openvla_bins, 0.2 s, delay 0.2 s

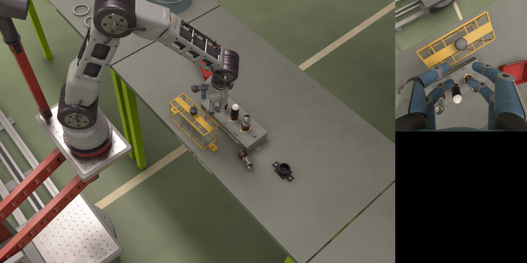R 46 -101 1550, -16 39 91, -22 -91 35, 42, tips 18 -29 146, 18 29 146, -18 22 145, -18 -22 145. Base. Camera 1388, 2 -56 -83

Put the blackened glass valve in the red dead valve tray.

152 131 128 133 119 194 92 128 128 128 128 128 128 128 128 128 128 128 128 128 128 128
